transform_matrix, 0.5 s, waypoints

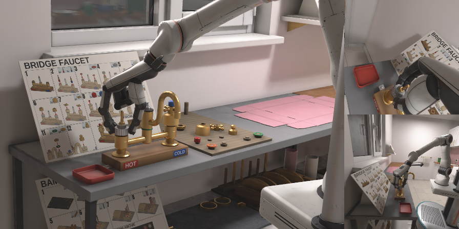R 514 432 110, 0 0 -100, 61 79 0, 30, tips 21 39 176, 34 92 179, 9 87 178, -14 60 80, -31 59 72. Base. Camera -927 921 559, 88 -39 -26, -39 -92 4
matrix: -0.795 0.607 0.005 0.514 0.607 0.795 -0.004 0.432 -0.006 0.000 -1.000 0.110; gripper: 0.030; thumb: 0.021 0.039 0.176; index: 0.034 0.092 0.179; middle: 0.009 0.087 0.178; ring: -0.014 0.060 0.080; little: -0.031 0.059 0.072
base: 0.000 0.000 0.000

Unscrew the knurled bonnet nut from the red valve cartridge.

matrix: -0.986 0.168 -0.008 0.512 0.168 0.986 -0.002 0.434 0.008 -0.003 -1.000 0.112; gripper: 0.015; thumb: 0.023 0.049 0.174; index: 0.032 0.082 0.176; middle: 0.009 0.081 0.176; ring: -0.014 0.061 0.079; little: -0.030 0.059 0.072
